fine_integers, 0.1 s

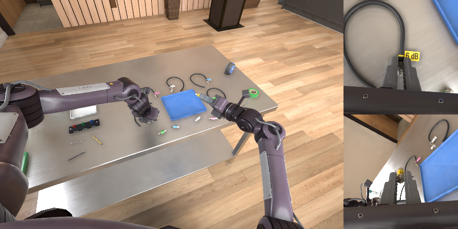R 652 7 175, 57 80 -18, 38 -45 -81, 11. L 602 242 21, 37 -1 -93, -3 -100 0, 8. Camera 132 19 660, 63 15 -76, 23 -97 0
65154,669,17484,-18417,86,-8801,1072,60218,24235,2105,30800,-473,5951,812

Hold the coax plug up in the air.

65181,659,17471,-18402,95,-8806,0,60258,24291,2097,30802,-471,5931,0
